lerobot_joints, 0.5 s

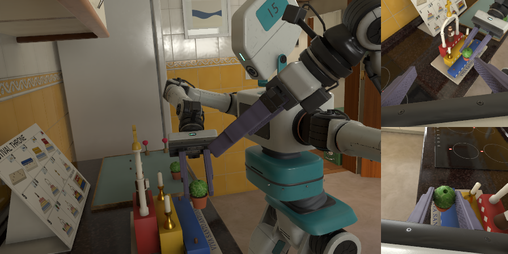R joints 109 2 -98 91 -87 31 21, 434 265 143, 20 78 -60, 97 -25 0, 45. L joints 96 84 -45 82 -58 103 -33, 411 437 310, 50 -58 -64, -76 -65 0, 128. Torso joints 303. Base. Camera 630 914 450, -27 -94 -22, -95 30 -8
{"right_j1.pos": 109.4, "right_j2.pos": 2.0, "right_j3.pos": -97.8, "right_j4.pos": 90.7, "right_j5.pos": -87.2, "right_j6.pos": 31.3, "right_j7.pos": 20.7, "right_grip.pos": 35, "left_j1.pos": 96.0, "left_j2.pos": 84.1, "left_j3.pos": -44.6, "left_j4.pos": 82.0, "left_j5.pos": -58.3, "left_j6.pos": 103.0, "left_j7.pos": -32.6, "left_grip.pos": 100, "t1.pos": 302.7, "forward.pos": 0.0, "left.pos": 0.0, "turn_left.pos": 0.0}

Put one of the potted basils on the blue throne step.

{"right_j1.pos": 99.1, "right_j2.pos": -10.0, "right_j3.pos": -94.6, "right_j4.pos": 69.5, "right_j5.pos": -79.7, "right_j6.pos": 33.8, "right_j7.pos": 0.2, "right_grip.pos": 34, "left_j1.pos": 95.9, "left_j2.pos": 84.1, "left_j3.pos": -44.6, "left_j4.pos": 82.0, "left_j5.pos": -58.2, "left_j6.pos": 102.9, "left_j7.pos": -32.6, "left_grip.pos": 100, "t1.pos": 302.7, "forward.pos": 0.0, "left.pos": 0.0, "turn_left.pos": 0.0}
